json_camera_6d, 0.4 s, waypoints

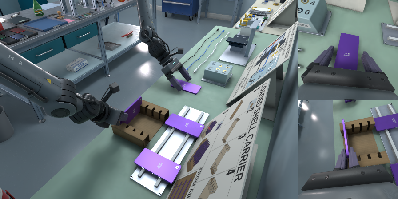R -99 61 755, 39 17 90, 85 32 -43, 12. L 168 -80 1000, 63 77 12, -54 54 -65, 88. Base. Camera 586, -3 -78 -62
{"right": {"position": [-0.099, 0.061, 0.755], "rotation": [0.360, -0.933, 0.020, 0.845, 0.317, -0.430], "gripper": 0.012}, "left": {"position": [0.168, -0.080, 1.000], "rotation": [0.562, -0.349, -0.750, -0.536, 0.537, -0.651], "gripper": 0.088}, "base": [0.000, 0.000, 0.000]}

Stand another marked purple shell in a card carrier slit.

{"right": {"position": [-0.098, 0.061, 0.755], "rotation": [0.363, -0.931, 0.025, 0.845, 0.318, -0.430], "gripper": 0.023}, "left": {"position": [0.168, -0.079, 1.000], "rotation": [0.562, -0.348, -0.750, -0.536, 0.538, -0.651], "gripper": 0.055}, "base": [0.000, 0.000, 0.000]}
